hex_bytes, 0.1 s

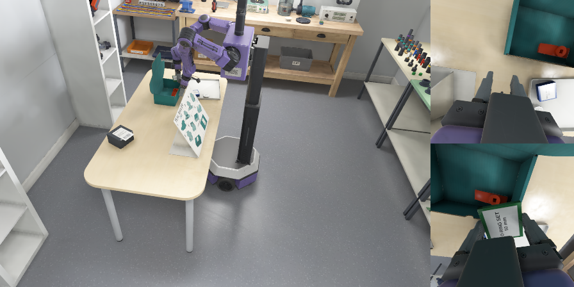R -224 1183 2100, 1 100 0, -23 0 97, 83. L -175 1183 1881, -25 97 3, 15 0 99, 40. Base. Camera 1315, 4 66 75, 100 -6 0

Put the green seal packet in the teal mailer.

8E07AB8347FF80094137A800800800800800800924800800800
